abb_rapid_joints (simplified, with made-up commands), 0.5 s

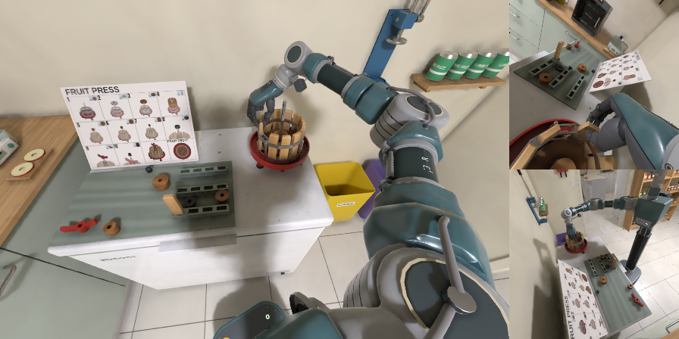R joints 82 58 -78 67 118 -75 -62, 603 -307 181, -1 4 -100, 38 92 3, 7, tips 15 35 124, 24 56 126, 6 57 125, -10 40 61, -20 38 55. Torso joints 727. Base. Camera 122 -40 593, 56 -29 -77, -46 -89 0
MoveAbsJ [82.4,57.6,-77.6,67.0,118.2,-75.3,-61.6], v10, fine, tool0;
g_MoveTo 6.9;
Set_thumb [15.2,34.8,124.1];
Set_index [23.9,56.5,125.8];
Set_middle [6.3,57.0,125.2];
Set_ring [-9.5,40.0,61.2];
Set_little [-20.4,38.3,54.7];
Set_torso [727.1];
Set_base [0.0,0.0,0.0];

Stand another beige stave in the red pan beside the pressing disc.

MoveAbsJ [81.4,57.5,-77.5,66.8,118.1,-74.5,-62.2], v20, fine, tool0;
g_MoveTo 0.0;
Set_thumb [16.2,42.8,121.1];
Set_index [22.9,51.5,123.8];
Set_middle [6.3,53.0,123.2];
Set_ring [-9.7,40.2,61.2];
Set_little [-20.3,39.0,55.2];
Set_base [0.0,0.1,0.0];
